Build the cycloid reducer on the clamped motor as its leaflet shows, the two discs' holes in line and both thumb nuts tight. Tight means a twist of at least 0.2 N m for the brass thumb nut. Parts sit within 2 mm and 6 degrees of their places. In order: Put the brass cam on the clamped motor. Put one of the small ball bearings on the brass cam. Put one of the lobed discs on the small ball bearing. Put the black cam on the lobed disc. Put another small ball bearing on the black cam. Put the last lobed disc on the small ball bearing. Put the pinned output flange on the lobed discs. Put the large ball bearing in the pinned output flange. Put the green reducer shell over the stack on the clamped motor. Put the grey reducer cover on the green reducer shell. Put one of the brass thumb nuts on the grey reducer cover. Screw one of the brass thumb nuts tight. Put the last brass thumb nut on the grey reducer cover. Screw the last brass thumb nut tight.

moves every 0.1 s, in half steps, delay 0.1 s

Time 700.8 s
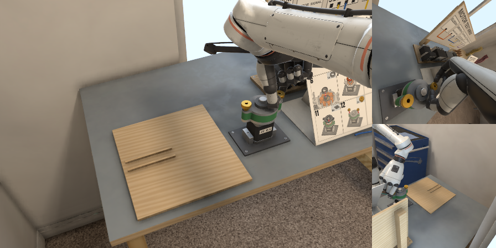C542 R551629412523597487548500588014t524541655i524591656m509562596r486559584l469557577e568550296

R503496499500416500500m500500507l500500502
R503494499502428501500m500499505r500501505l500500502
R501496498504442502500m500500502r500500503l501500502
R501498498503448503500l501500502
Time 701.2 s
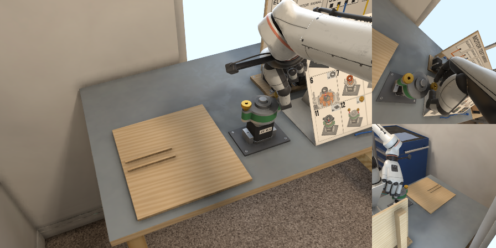C542 R551629413527596500495501600014t524541655i524592657m509561605r486557592l469557580e573548284

R503498499501450503500r500500501l500500502
R502498501501452503500r500500501l500500502
R502498501501456503500m500500501
R503498499501458503500l501499501
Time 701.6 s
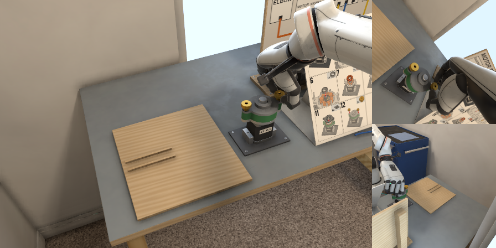C542 R550629413525596510459501591014t524541655i524592657m509562605r486557594l469557583e575549279

R502498501501456503500l501499501
R502498501499456502500l501499501
R502498501499456502500
R500500500499452502500l500500501
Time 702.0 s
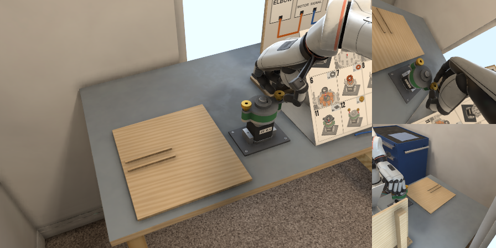C542 R550629414520596518431501573014t524541655i524592657m509562605r486557594l470556584e574549280

R500500500499448502500
R500500500499450502500
R499498502499454502500t500503500i500497500
R499498502497468501500t500502499i500498499
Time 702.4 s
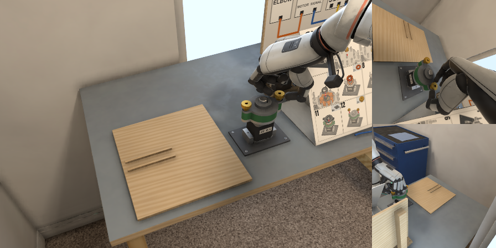C542 R549629414511596524409500542014t524542655i524592657m509562605r486557594l470556585e574548286

R502500501497490501500t501509496i502491496m500500497r500501497l500500497
R501500498499520502500t502517493i503484493m500499495r500500496l501500496
R501498498499542502500t503522490i504481490r500500496l501501496
R499496497500550500500i503484492m500500495r500500496l501501496
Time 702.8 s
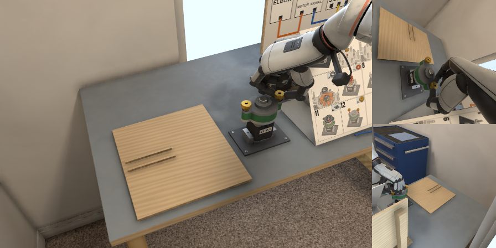C542 R550629414512597522412500547005t524546653i526585654m509561601r486557590l470556581e574549287

R499496497501552498500t503521491i503483492m500500495r500500496l501501496
R499496497503552499500t502519492i502484493r500500496
R497496497502548501500t502516493i502486494m500500496r500501496l500501497
R497496497502544501500t502514494i501488495m500500496r499501496l500501497
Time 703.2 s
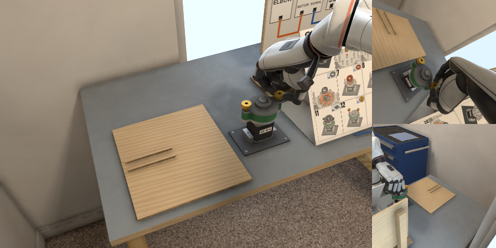C542 R551629414519597517432501574005t524547654i526586655m509561596r486557586l470557577e574548281

R498496499503544499500t502511495i501491496m500500496r499501496l500501497
R498496499503544499500t502508496i501493497m500501496r499501497l500501497
R498498499501544498500t502506497i501495498r500502497
R498498499501548498500t502505498i500496499m500502498l500501498
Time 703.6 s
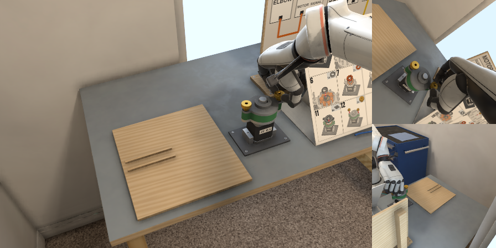C542 R551629413523597510460500592006t524546654i525586655m509562591r486558581l469559573e575549278

R498496499501550498500i501497499m500502499r500502499
R498496499501550498500t502505498r499502499
R500498500501550498500t502504499i501498499
R500498500501564498500i500498499
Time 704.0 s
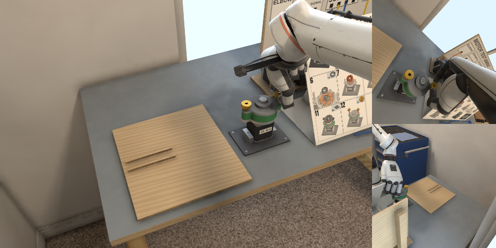C542 R551629412525597500497501600008t524546654i526587656m509564589r486561579l469559572e574548281

R500498500501584498500
R500498500501578498500t500503499
R499498502499544497500t500501500i501499500
R499498502497500497500t500499500i500501500
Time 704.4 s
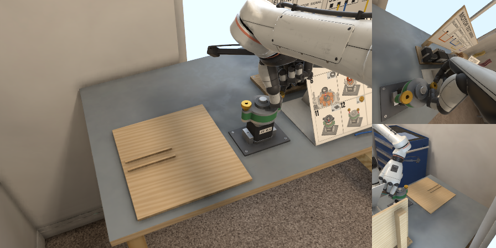C542 R551629411521597489548500588009t524545655i525587656m509564589r485561579l469559572e569549293

R499498502497452497500t501499500i500502500
R500498500499420497500t501498499i500503500
R501498498502422501500t500498499i500503500
R501498498502436501500
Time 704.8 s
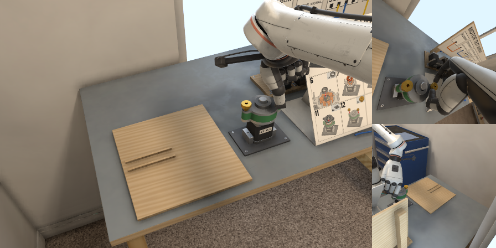C542 R551629412527596496511501599013t525543655i526589656m509564589r485561579l469559572e572549288

R502498501501446503500t500499500
R502498501501450503500m500499505r501498503l500498503
R503498499501452503500i499501500m500499508r501499505l500498504
R501498498501452503500m500500508r501496507l500497508
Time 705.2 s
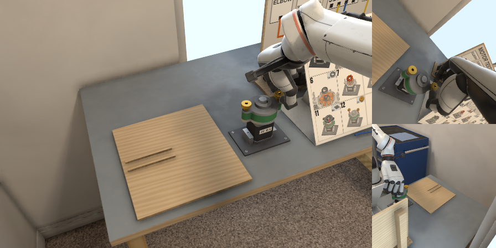C542 R551629413526596507470501595014t524541654i525591656m509563592r486560581l469558573e575549280

R502498501501454503500m500500508r500498508l500500505
R502498501501458503500m500499507r500500506l500500503
R502500501499458502500m499499506r499501505l501500502
R500500500499454502500r499500503l501500502
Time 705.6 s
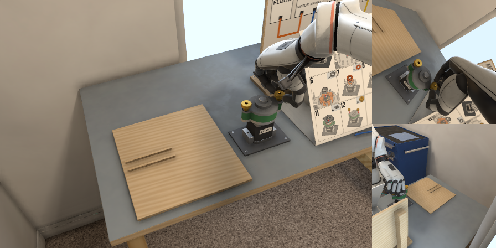C542 R550629414522596515440501580014t524541654i524592656m509562603r486558590l468557580e574549279

R500500500499452502500r500500503l501500502
R500500500499450502500m500500501r500499502l501500502
R500500500499450502500
R500498500497450501500t500501500l501499503
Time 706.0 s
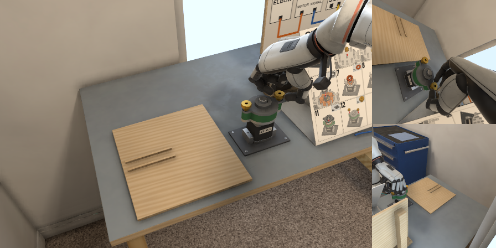C542 R550629414514596524413500549014t525541654i525592656m509561605r486557594l470557583e574548285

R500498500497462501500t500505500i500496500
Ri500496501
R500500500498512504500i501496500
R499500497499536502500t500501499i500498499r500500499l500500499
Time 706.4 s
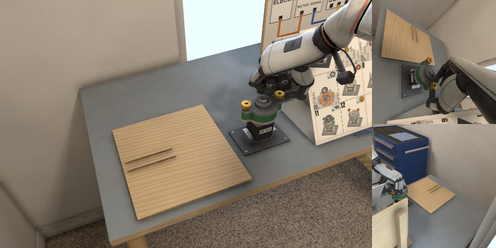C542 R549629415509596525406500534010t525544655i525589657m509561605r486557594l470556585e574549290

R499500497500548500500t501509496i502492495m500500496r500501496l500500497
R499498497500552500500t502516492i503485492m500500495r500500496l501500496
R499498497502552501500t503518492i503484492m500500495r500500496l501501496
R499496497502548501500t503519492i502484493m500500495r500500496l501501496
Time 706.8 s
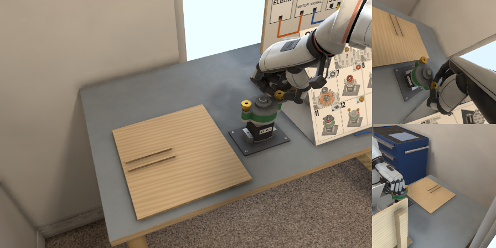C542 R550630414517597519424501565006t524546653i526586654m509562601r486557590l470556581e574548283

R499494497503546499500t503517493i502486494m500500496r500500496
R498496499503544499500t502516494i502487495m500500496r500501496l500501497
R496496498503544499500t502513495i502489495m500500496r500501496l500501497
R498496499501544498500t502510496i502492497m500500496r500501496l500501497
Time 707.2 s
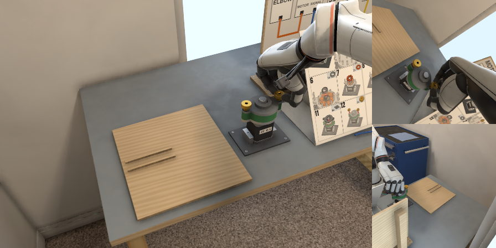C542 R551630413522597511454500589006t524547654i525586655m509562595r486558585l470558576e575549278

R498496499500548500500t502508497i501494498m500500496r500501496l500501497
R498496499503550499500t502506497i501495498m500501497l500501497
R498498499501550498500t501505498i500496498m500502497r499502498
R498498499501552498500t501504499i500497499r499502498
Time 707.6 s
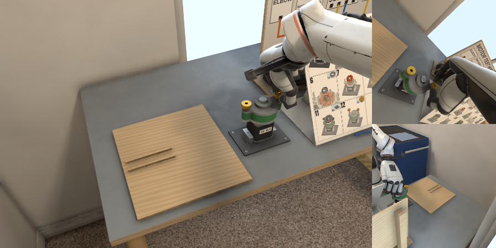C542 R551629413525597504484500599007t524546654i525586656m509562590r486558581l469559573e575549280

R498498499501560498500t501503499i500498499
R500498500501578498500r500502499
R500498500499586497500t501502499i500498499r500501500
R500498500499558497500t500501500i500499500r500499500
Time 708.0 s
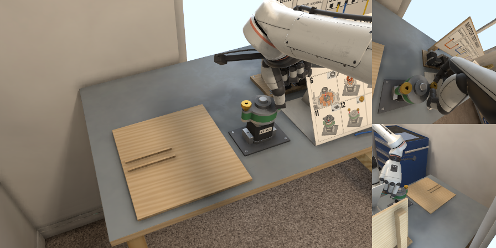C542 R551629412523597492534500594008t524546654i525587656m509564589r486561580l469559572e572549288

R499498502499516497500t499500500i500501500r500499500
R500498500499464497500t500499500
R500498500499424497500t501498500i500502500
R500498500501418498500t501498500i500503500
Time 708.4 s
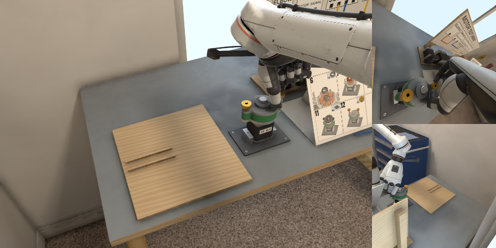C542 R551629412525597491532500595011t523544655i525588656m509564589r486560580l469559572e570549292

R500498500502432501500t500498500
R501498498501446503500t500498499
R503498499501450503500
R502498501501450503500t500499500m500499504r500499502l500499502
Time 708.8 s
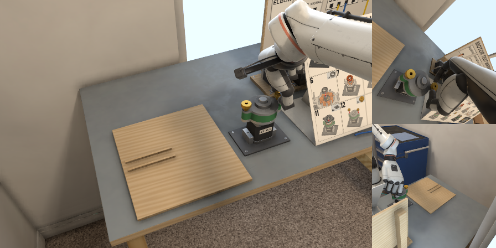C542 R551630413527596504482501598014t524541654i525591656m509564589r486560580l469559572e574548282

R502498501501454503500i499501500m500498509l501496504
R503498499501456503500m500497511r500498508l501498507
R501498498501458503500m500500509r500499506l501499505
R500498500499456502500m500501507l501500503
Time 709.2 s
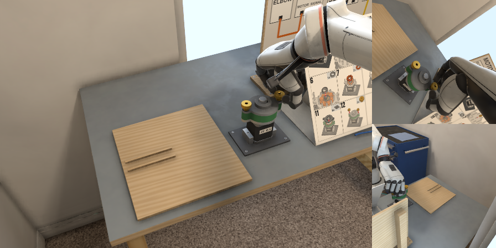C542 R550629413523596513450501586014t524541655i524592656m509561599r486558586l469556578e575549279

R502500501499456502500m500500503r500500503l500500502
R502500501499456502500m500500503l500500502
R500500500499452502500r500500503l500500502
R500500500499450502500r500500503l501500502
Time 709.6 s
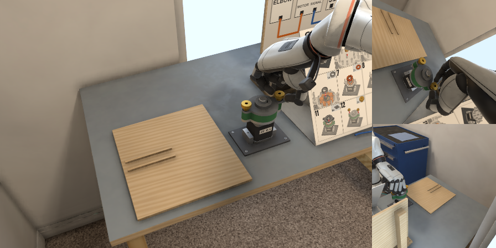C542 R550629414518596520424501564015t524541655i524592656m509561604r486558590l469556581e574548281

R500500500499448502500r500500503l501500503
R499498502497454501500t500504500i500497500r500500503
R499500502497474501500t501505500i501496500
R500500500497498501500i501495500
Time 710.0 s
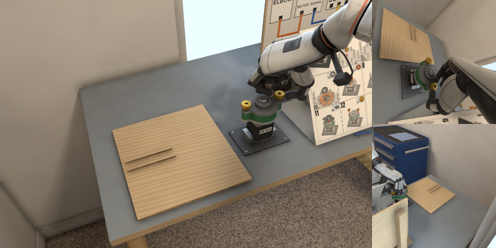C542 R549629415509596525406500534012t524542655i525591656m509561605r486557593l470556584e574549289

R501500498499524502500t500501499i500498499r500500499
R501500498499544502500t501509496i501492496m500500497r500500496l500500497
R499498497500552500500t502517492i503486492m500500495
R499498497500552500500t503519491i503484491r500500496l501501496
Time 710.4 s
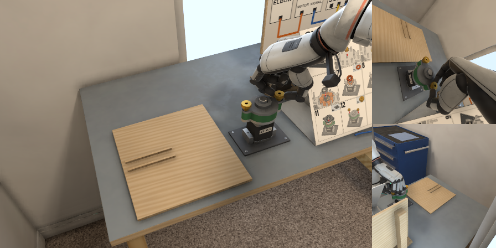C542 R550630414514597521415500553007t524546653i525586655m509561603r486557591l470556583e574548286

R499496497502550501500t503519492i503484492m500500495r499500496l501501496
R497496497503546499500t503517493i502485494m500500496r499500496
R497494497503544499500t502516494i502487495m500500496r500501496l500501497
R497496497503544499500t503514495i502488495m500500496r500501496l500501497
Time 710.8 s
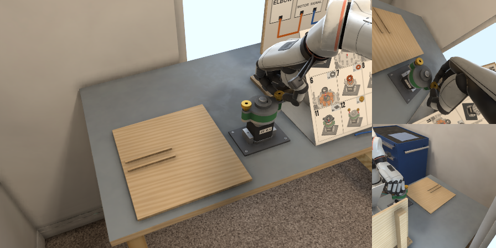C542 R551630414520597515439501580006t524547653i525585655m509562597r486557586l470557578e574549280

R496496498503546499500t503511496i502490496m500500496r500501496l500501497
R496496498503546499500t502508497i501494497m500500496r500501496l500501497
R496496498501548498500t502506497i501495498m500501496l500501497
R498498499501550498500t502504498i501497499r499502498
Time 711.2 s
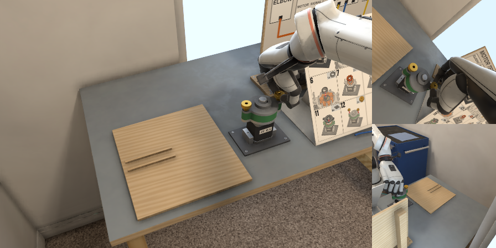C542 R551630413524597507470500596006t523546654i525586656m509562592r486559582l469559574e575549279

R498498499501550498500t502503499i501498499m500502498r499502498
R498496499501552498500t502503499i500498499
R498498499501568498500
R498498499501586498500i500497499
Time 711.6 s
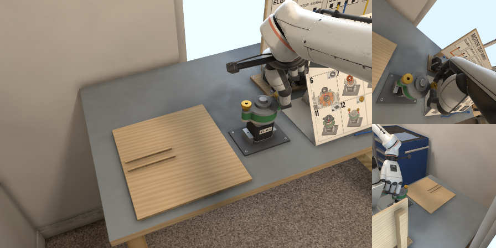C542 R551629412525597497510500600009t524546654i525587656m509564589r486560580l469559572e574548283

R498498499499574497500t500502499i500498499
R499498502499540497500t499500500i501500500
Rt500499500i500501500
R500498500t501499500i500502500
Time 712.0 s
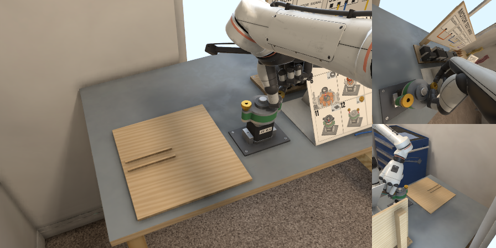C542 R551629412522597488550500586010t523544655i525588656m509564589r486560580l469559572e568549295

Rt501498500i500503500
Rt501497500i500503500
hold
Rm500499503r500499502l500499502
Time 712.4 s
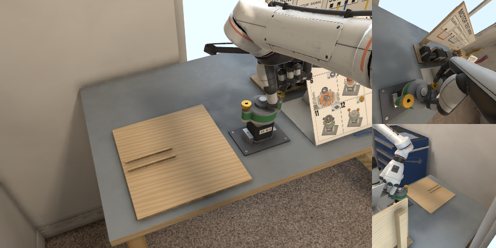C542 R551629412522597487550500587014t524542655i525591656m509564589r486560580l469559572e568550296

Rm500499508r500499505l501498505
R501498498500478500500i499501500m500499508r500499505l502496506
R500498500498440499500m500500509r500498509l501498507
R503496499500418500500t500501500m500499508
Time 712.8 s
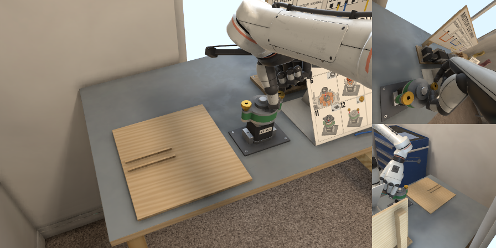C542 R551630412524596489539500592015t524541655i525592656m509562597r486559585l470556578e569549294

R503496499502424501500r500499507l500501504
R501496498504440502500m500500503r500500503l501500503
R501498498501450503500m500500502r500500502
R503498499501452503500r500500501
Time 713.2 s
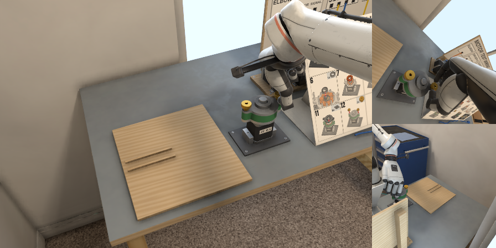C542 R551629413527596503483502599014t524541655i524592656m509562605r486557593l470556584e574548281

R502498501501452503500l500500501
R502498501501454503500
R502498501501456503500
R503498499501456503500
